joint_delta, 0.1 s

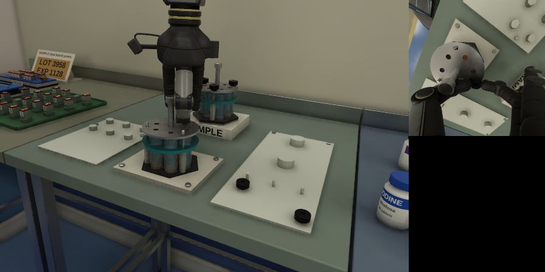R joints 34 74 -3 111 145 5 164, 460 -299 93, 0 0 -100, 96 28 0, 18, tips 0 -23 157, 30 107 171, 0 18 160, -30 99 175. Torso joints 954. Camera -119 -462 295, 91 18 -37, 21 -98 4

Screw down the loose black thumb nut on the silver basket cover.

R497500498499481500481501t500499500i500501499m500501500r500500500
